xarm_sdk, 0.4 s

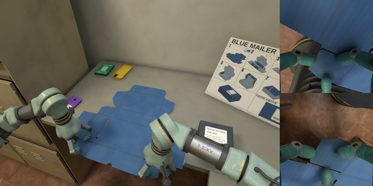R 429 -140 0, 0 14 -99, 1 99 14, 40, tips 0 -28 132, 25 14 133, -23 13 132. L 427 179 1, 0 -14 -99, 87 -50 7, 39, tips 0 28 133, 24 -14 132, -24 -14 132. Base. Camera 136 -226 615, 71 29 -64, 34 -94 -5
right.set_servo_cartesian([429.4, -140.3, 0.4, 171.8, 0.1, 179.6])
right.set_gripper_position(237)
right.move_thumb(0.0, -28.5, 132.4)
right.move_index(24.6, 13.9, 132.7)
right.move_middle(-23.3, 13.3, 131.8)
left.set_servo_cartesian([427.4, 178.8, 0.6, 176.1, 6.8, 59.7])
left.set_gripper_position(236)
left.move_thumb(0.0, 27.6, 132.8)
left.move_index(23.8, -13.8, 132.5)
left.move_middle(-24.3, -13.8, 132.2)
base.move(0.0, 0.0, 0.0)

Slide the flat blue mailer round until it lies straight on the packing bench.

right.set_servo_cartesian([433.6, -140.1, -0.2, 171.8, 0.0, 180.1])
right.set_gripper_position(240)
right.move_thumb(0.0, -28.2, 132.3)
right.move_index(24.4, 14.1, 132.7)
right.move_middle(-24.7, 13.9, 133.1)
left.set_servo_cartesian([429.1, 169.4, 0.1, 176.2, 6.7, 60.2])
left.set_gripper_position(232)
left.move_thumb(0.0, 25.5, 131.7)
left.move_index(26.2, -15.2, 132.9)
left.move_middle(-22.3, -12.8, 131.2)
base.move(0.0, 0.1, 0.0)
